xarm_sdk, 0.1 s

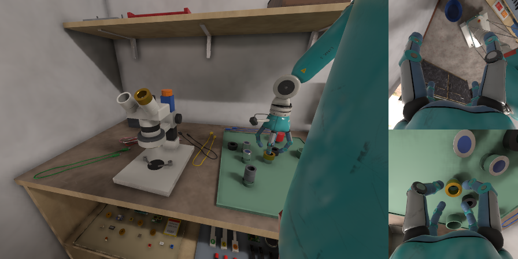R 182 -599 73, 0 -1 -100, 2 -100 1, 51, tips 0 -32 123, 32 0 123, 0 32 123, -32 0 123. L 373 302 486, -5 0 -100, 28 -96 -2, 126, tips 0 73 123, 73 0 123, 0 -73 123, -73 0 123. Base. Head -53 24. Camera 132 -74 342, 55 -73 -41, -80 -61 0
right.set_servo_cartesian([182.2, -598.9, 72.5, 179.5, -0.2, 1.3])
right.set_gripper_position(341)
right.move_thumb(0.0, -32.0, 123.2)
right.move_index(31.6, 0.0, 123.3)
right.move_middle(0.0, 32.0, 123.2)
right.move_ring(-32.0, 0.0, 123.5)
left.set_servo_cartesian([373.1, 302.3, 485.9, -179.0, 2.5, 16.0])
left.set_gripper_position(850)
left.move_thumb(0.0, 72.7, 123.1)
left.move_index(72.8, 0.0, 123.1)
left.move_middle(0.0, -72.8, 123.1)
left.move_ring(-72.8, 0.0, 123.1)
base.move(0.0, 0.0, 0.0)
head.move(-52.7, 24.1)

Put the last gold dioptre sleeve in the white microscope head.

right.set_servo_cartesian([180.6, -601.5, 62.6, 179.7, 0.1, 1.4])
right.set_gripper_position(340)
right.move_thumb(0.0, -32.1, 123.1)
right.move_index(30.8, 0.0, 123.3)
right.move_middle(0.0, 32.1, 123.1)
right.move_ring(-32.0, 0.0, 123.4)
left.set_servo_cartesian([373.2, 302.5, 485.8, -179.0, 2.5, 16.0])
base.move(0.1, -0.2, 0.0)
